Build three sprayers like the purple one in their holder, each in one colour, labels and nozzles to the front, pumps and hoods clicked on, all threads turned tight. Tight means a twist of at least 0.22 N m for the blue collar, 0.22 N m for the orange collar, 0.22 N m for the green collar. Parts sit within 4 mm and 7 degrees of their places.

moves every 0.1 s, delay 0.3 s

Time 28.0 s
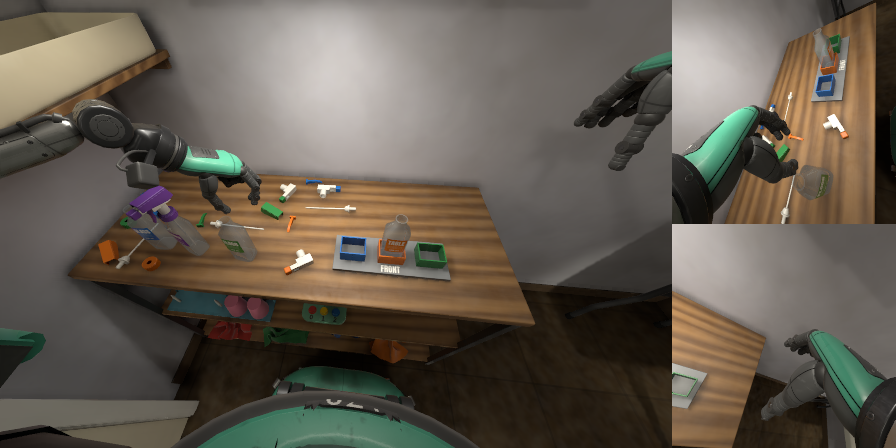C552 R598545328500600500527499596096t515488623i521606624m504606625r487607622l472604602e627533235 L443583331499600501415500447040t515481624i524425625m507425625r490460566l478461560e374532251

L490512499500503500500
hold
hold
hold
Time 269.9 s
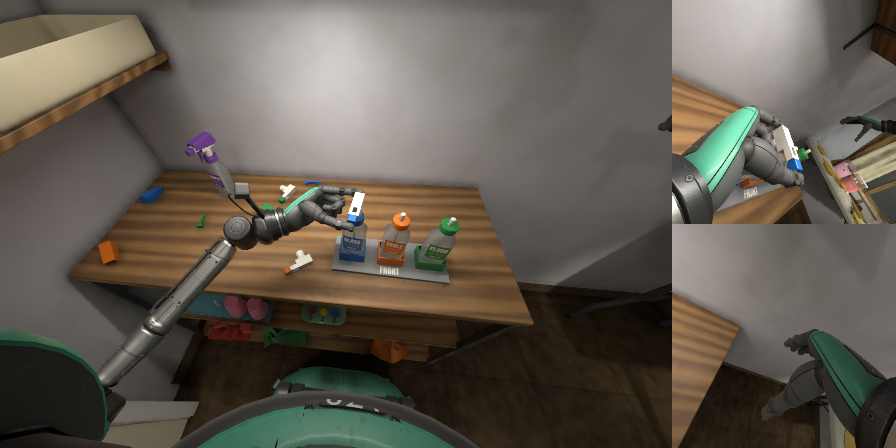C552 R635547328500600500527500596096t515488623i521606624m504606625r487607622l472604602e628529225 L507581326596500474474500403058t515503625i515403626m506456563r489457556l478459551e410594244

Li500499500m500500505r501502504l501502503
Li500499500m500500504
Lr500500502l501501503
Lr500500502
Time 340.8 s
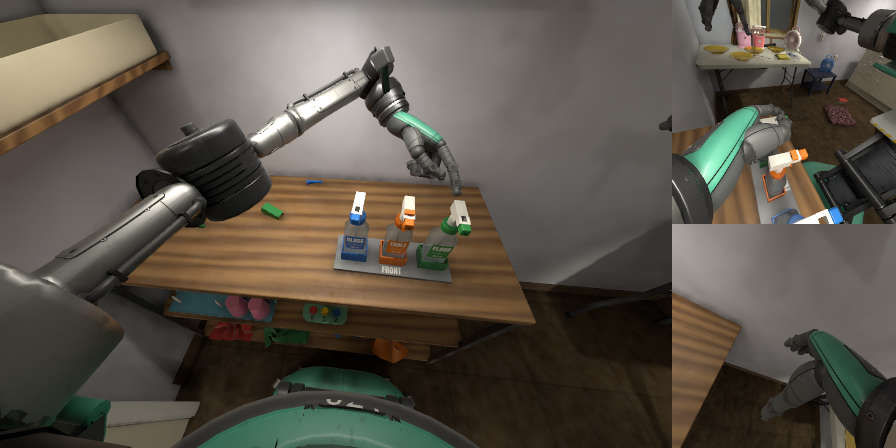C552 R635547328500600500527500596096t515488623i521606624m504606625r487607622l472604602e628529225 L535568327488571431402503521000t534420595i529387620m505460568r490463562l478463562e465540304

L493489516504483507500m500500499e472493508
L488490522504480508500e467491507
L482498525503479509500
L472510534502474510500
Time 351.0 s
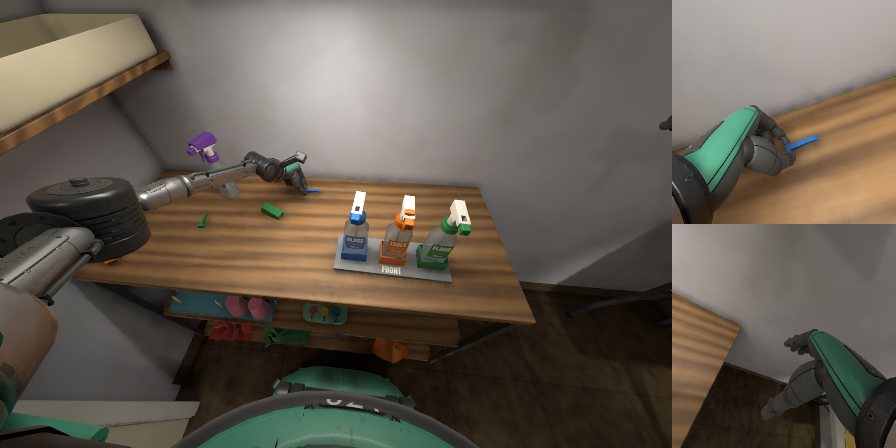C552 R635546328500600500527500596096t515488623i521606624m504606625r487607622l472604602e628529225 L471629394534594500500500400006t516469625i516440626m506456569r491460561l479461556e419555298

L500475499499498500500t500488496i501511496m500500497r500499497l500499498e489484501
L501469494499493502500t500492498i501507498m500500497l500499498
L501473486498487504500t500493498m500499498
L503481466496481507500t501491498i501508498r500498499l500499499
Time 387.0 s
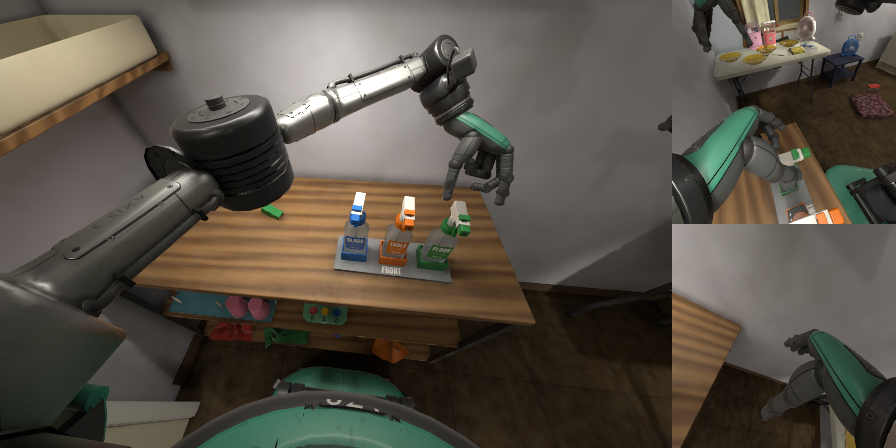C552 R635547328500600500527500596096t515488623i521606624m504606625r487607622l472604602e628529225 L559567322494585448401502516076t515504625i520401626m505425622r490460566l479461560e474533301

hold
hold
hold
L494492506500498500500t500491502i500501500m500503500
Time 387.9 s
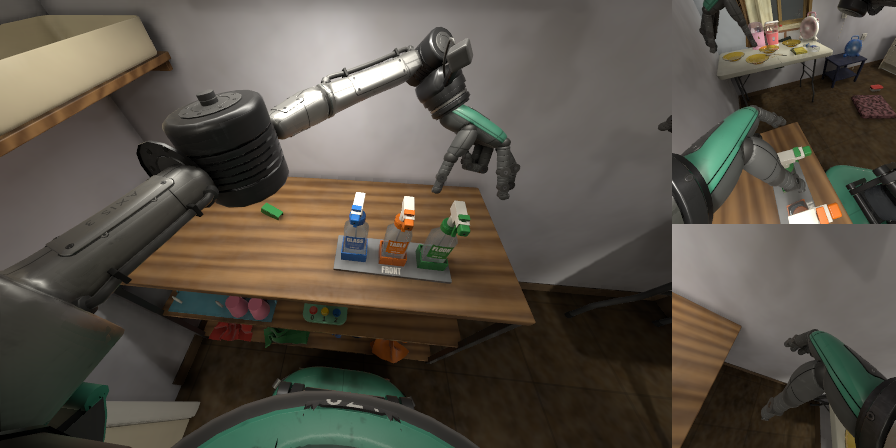C552 R635547328500600500526500596096t515488623i521606624m504606625r487607622l472604602e628529225 L556563325495585448401502512085t515502625i523404627m506399626r490460566l479461560e468531304

L431505528502486502500t500493500i500512500m500512500e430503502
L431507527503485502500i500512500m500512500e434502496
L431511526505485503500t500498500i500505500m500505500e437501490
L432514525507484504500t500498500i500505500m500505500e441501486
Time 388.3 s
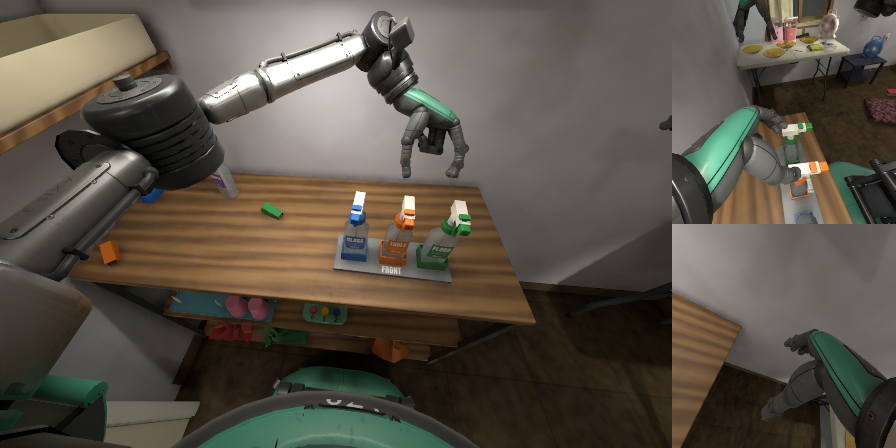C552 R635546328500600500526500596096t515488623i521606624m504606625r487607622l472604602e628529225 L534562335503585448400500495058t515488625i523415625m506414625r490460566l479461560e442531307

L433518525509483505500t500497500i500502500e445501482
L434520524510483506500t500496500e449500478
L436525523511483507500t501487498i500507499m500506498r500500499l500500499e454500476
L438530522513482508500t500498500i501500500m500501500r499500500l500501500e459501475
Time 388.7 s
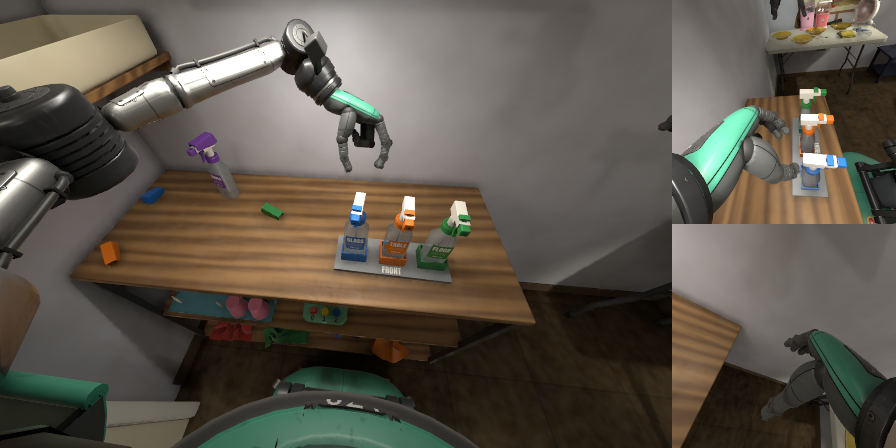C552 R635547328500600500527500596096t515488623i521606624m504606625r487607622l472604602e628529225 L506567346510590457404497472047t515485625i523424626m506423625r490460566l479461560e417532302

L442536521514481509500i500499500m500499500e463503473
L445539520514481510500r500500501e470503476
L449546518514481511500
L453551517514481512500
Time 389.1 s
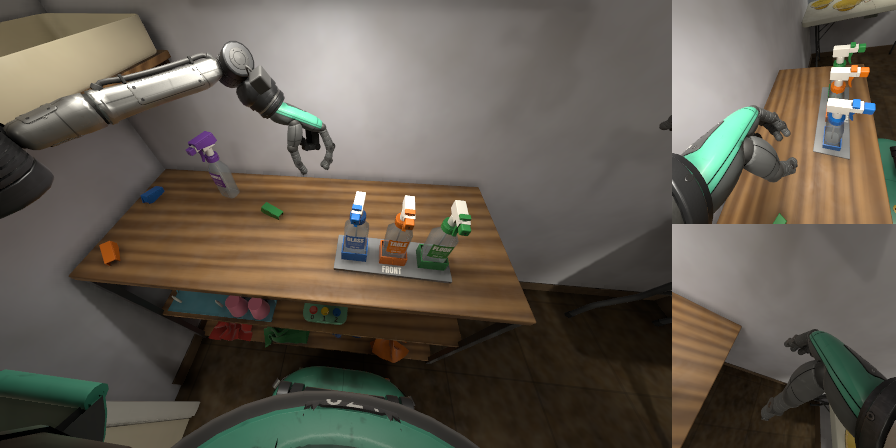C552 R635546328500600500526500596096t515488623i521606624m504606625r487607622l472604602e628529225 L480579356510596475415495448036t515478624i524427625m506427625r490460565l479461559e399532291

L458554514514482512500
L465555512513483512500
L475547508511486510500
L485537506508490507500
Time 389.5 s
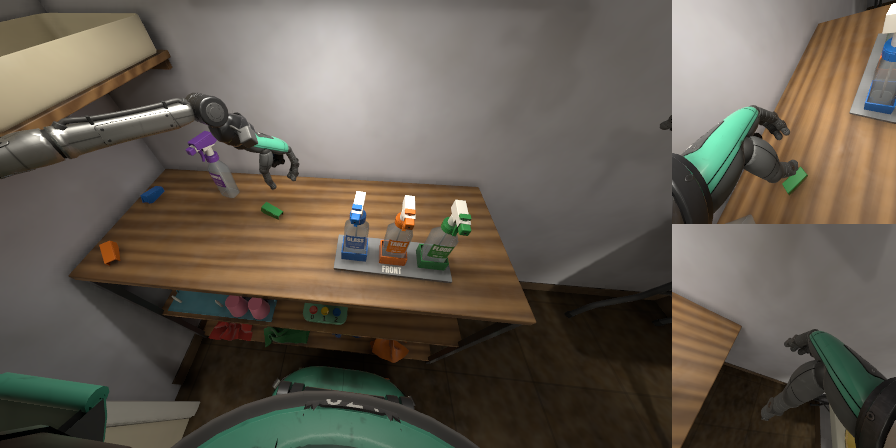C552 R635546327500600500527500596096t515488623i521606624m504606625r487607622l472604602e628529225 L459598364498600495433495426042t515481625i523425625m506424625r490460566l479461560e391535283

L491531504506492506500e505509503
L493528503505493505500
L497517501504495503500
hold
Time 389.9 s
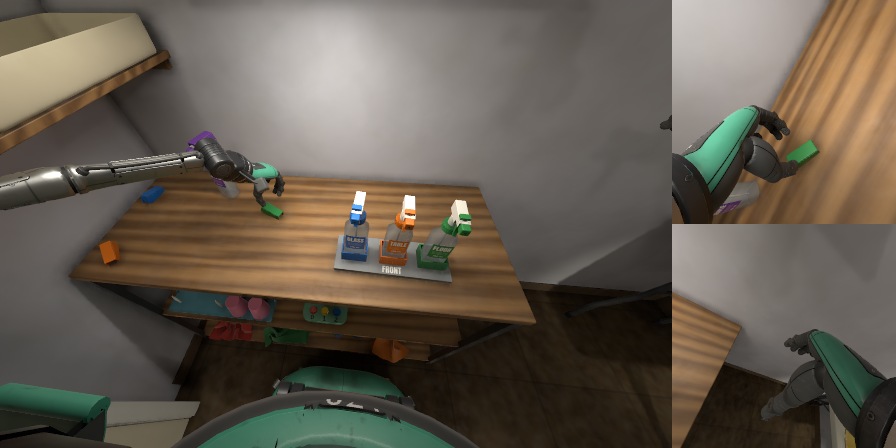C552 R635546327500600500527500596096t515488623i521606624m504606625r487607622l472604602e629529225 L449614368487599507447499415042t515481625i523425625m506424625r490460566l479461560e391539283

L500500500
hold
hold
hold
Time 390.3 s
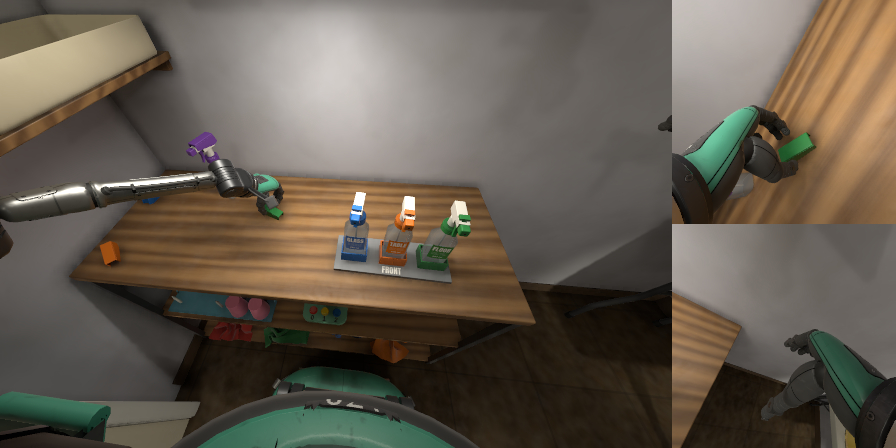C552 R635547328500600500527500596096t515488623i521606624m504606625r487607622l472604602e628529225 L447622369482598511453501412042t515481625i523425625m506424625r490460566l479461560e393542284

L500506500
L499512500
L499515500
L500512500
L501508500
hold
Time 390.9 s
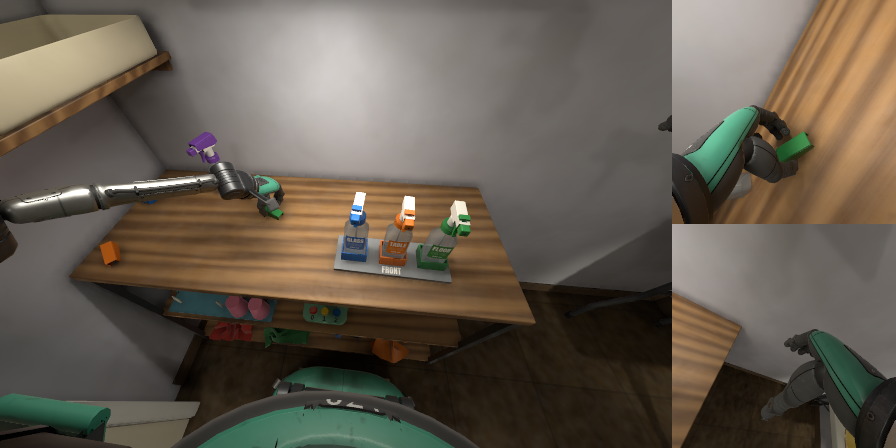C552 R635547328500600500527500596096t515488623i521606624m504606625r487607622l472604602e628529225 L447626369482598510453501412042t515481625i523425625m506424625r490460566l479461560e394544284

hold
L499499500500500501500t500496500i500503500m500502500
Lt500494500i500505500m500504500
Lt500494500m500504500
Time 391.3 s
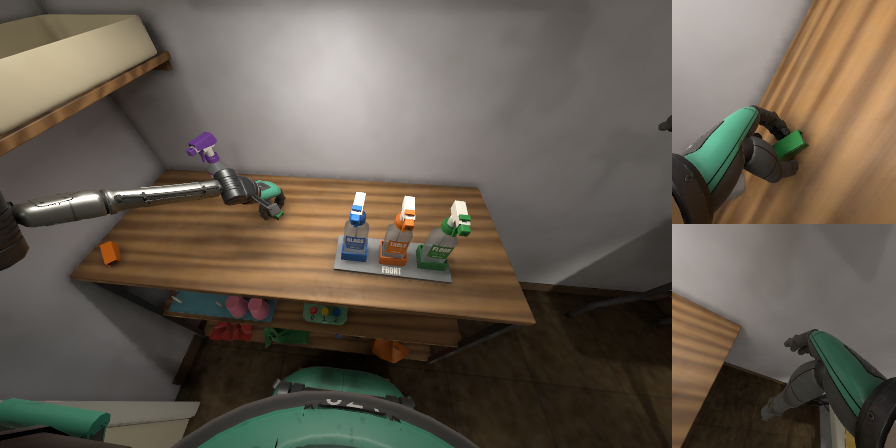C552 R635547328500600500527500596096t515488623i521606624m504606625r487607622l472604602e628529225 L447629369482598511453501412042t515481625i523425625m506424625r490460566l479461560e394545285

Lt500495500i500505500m500504500
Lt500495500i500505500m500504500
Lt500495500i500505500m500504500
Lt500495500i500505500m500504500
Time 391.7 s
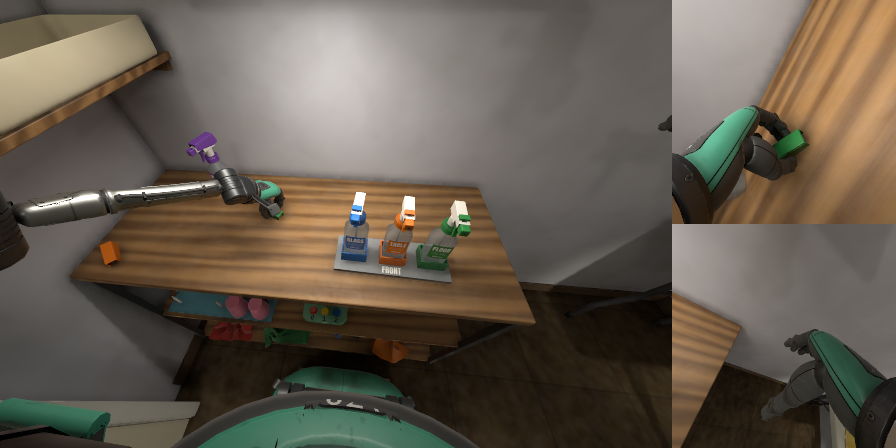C552 R635547328500600500527500596096t515488623i521606624m504606625r487607622l472604602e628529225 L447628369481598510453500412031t515475625i523430625m506429625r490460566l479461560e394545285

Lt500500499i500501500m500504500
Lm500504500
Lt501494498i500503499m500501499
Lt501485497i499507499m500503499r500500498l500499498
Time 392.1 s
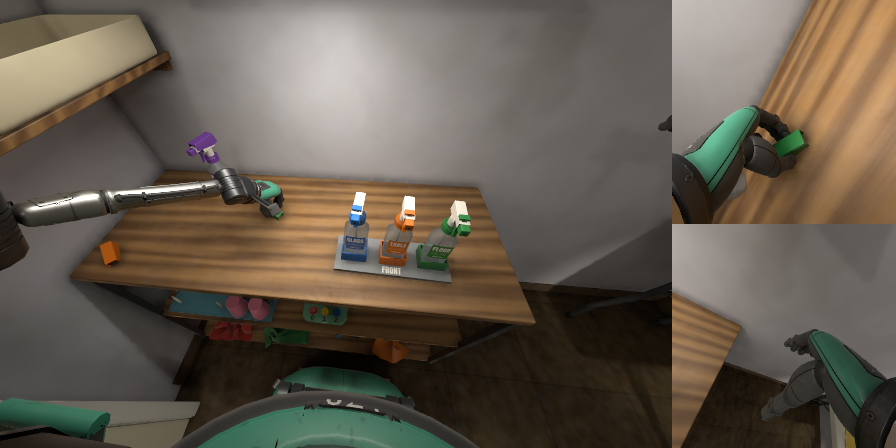C552 R635547328500600500527500596096t515488623i521606624m504606625r487607622l472604602e628529225 L447628369481598511453500412024t515472625i524434626m506433625r490460566l479461560e394545285

Lt502479494i499510497m500506497r500500497l501500497
Lt502479494i499511497m500509497
Lr500500497l501500497
Lr500500497
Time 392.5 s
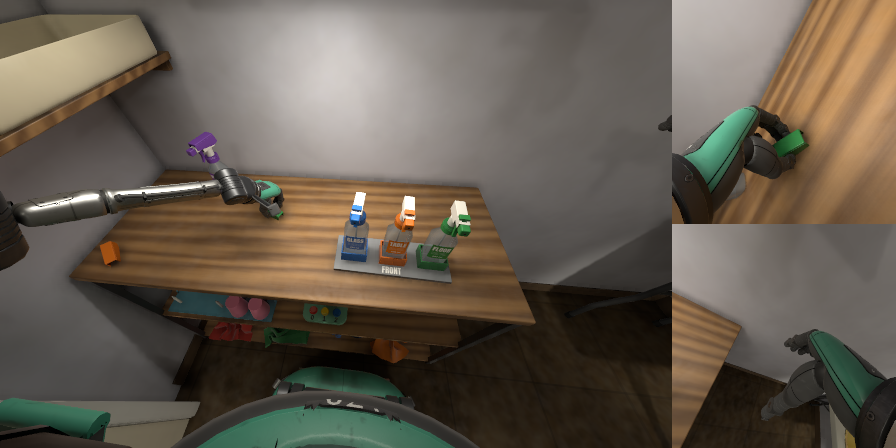C552 R635547328500600500527500596096t515488623i521606624m504606625r487607622l472604602e628529225 L447628369481598511453500412022t515471624i524434626m506433625r490460565l479461559e394545285

Ll500500497
Lr500500497l500500498
L500498499
L501487499i498511497r500499497l500499498
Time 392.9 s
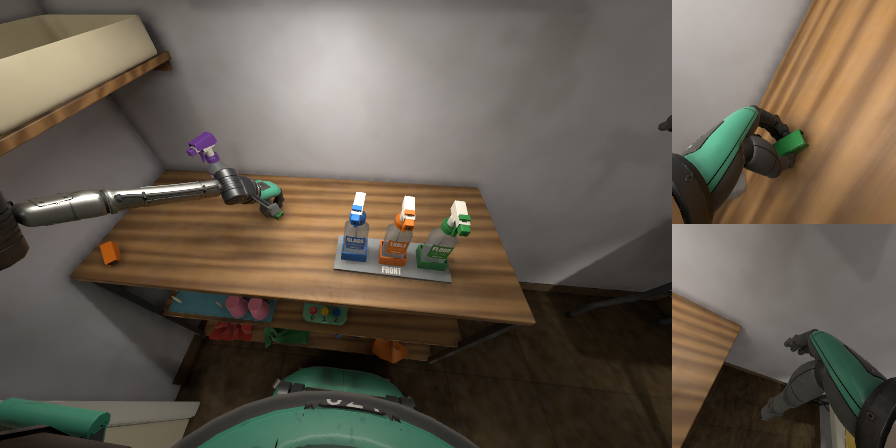C552 R635547328500600500527500596096t515488623i521606624m504606625r487607622l472604602e628529225 L447628369481598511453500412021t515470624i524435626m506434625r491460561l479461555e394545285

L501475500
L502469500499501500500
L506470498498503500500r499499498l500499499
L516466495497507500500e499483502
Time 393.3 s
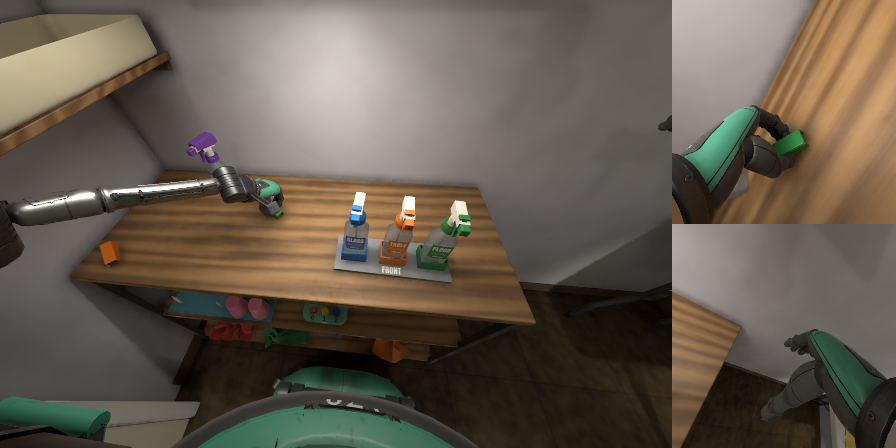C552 R635547328500600500527500596096t515488623i521606624m504606625r487607622l472604602e628529225 L447624369481598511453501412021t515470624i524435626m506434625r491460558l479460553e393543284

L527461492496510501500
L541459490494514502500
L552461487493517502500t503481494r500498499l500499499
L559464487493519502500
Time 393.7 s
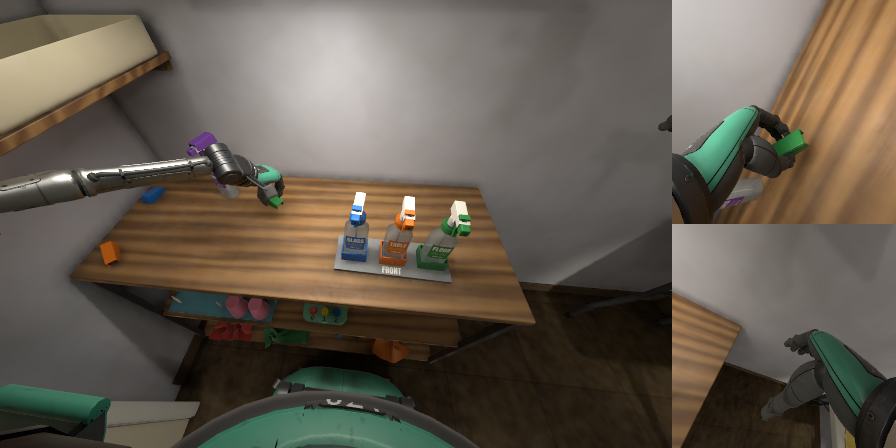C552 R635547328500600500527500596096t515488623i521606624m504606625r487607622l472604602e629529225 L453610367481598509446497416021t515470624i524435626m506434625r490459556l478459552e392537284

L561467488493519501500e530487525
L562468489494519501500e534487525
L562468490495520500500e537489523
L562468489496520499500e539491521
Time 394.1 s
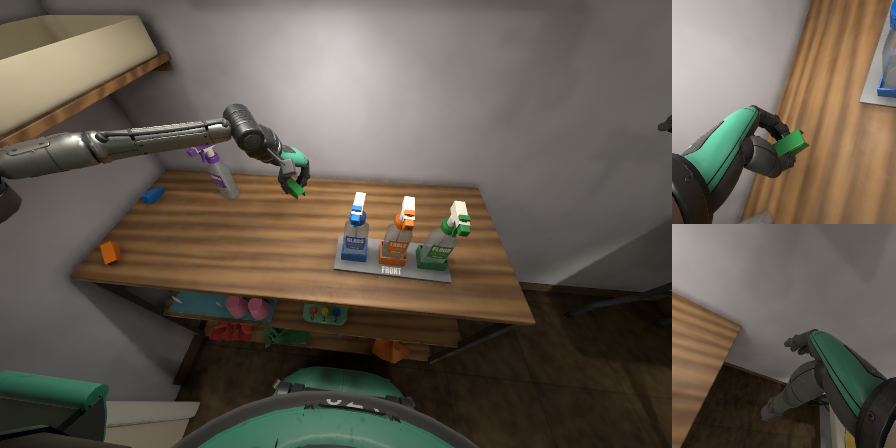C552 R635547328500600500527500596096t515488623i521606624m504606625r487607622l472604602e628529225 L476595362480598504427488433021t515470624i524435626m506434625r490457556l478458551e401532293

L561468489496520498500e540492518
L560469487497520497500e541495516
L560468486498520495500e539495512
L559470482499519493500e538496510
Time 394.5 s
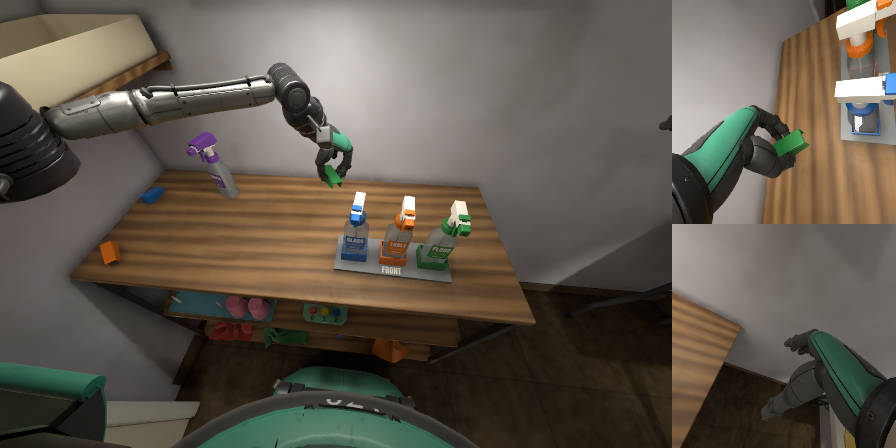C552 R635547328500600500527500596096t515488623i521606624m504606625r487607622l472604602e628529225 L501582357481598503411485458021t515470624i524435626m506434625r490457556l478458551e417527302

L558471479500518492500e535498507
L557474474500518490500e532501505
L555479469499517488500e528505503
L552486462498516486500e522511502
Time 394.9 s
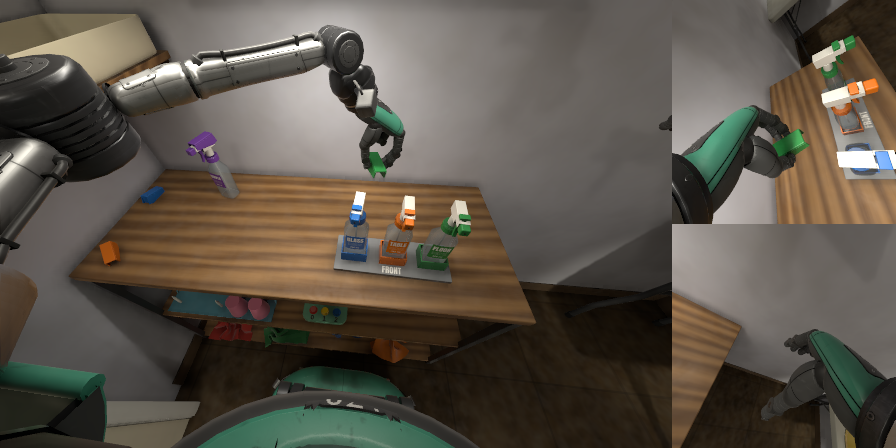C552 R635547328500600500527500596096t515488623i521606624m504606625r487607622l472604602e628529225 L523571351489599505402490481021t515470624i524435626m506434625r490457556l478458551e430526305

L547493458497515485500e516516501
L537502460497512486500
L526507468497509488500
L516513476497507491500
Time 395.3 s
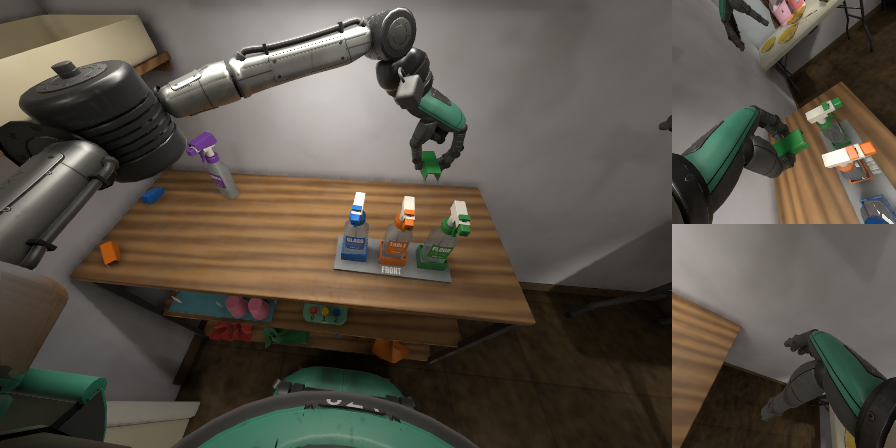C552 R635547328500600500527500596096t515488623i521606624m504606625r487607622l472604602e628529225 L549563335510599503401510508021t515470624i524435626m506434625r490457556l478458551e443529307

L510515484497506494500
L505510492
L502504498499501498500
hold
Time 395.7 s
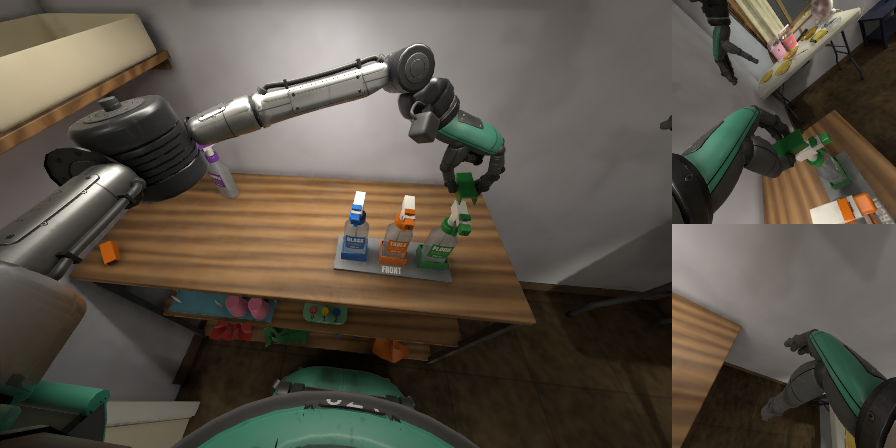C552 R635546327500600500527500596096t515488623i521606624m504606625r487607622l472604602e628529225 L557567325522598498404522517021t515470624i524435626m506434625r490457556l478458551e445535307

L499500500
L499500500
L499505500500499499500
L498509500499498498500
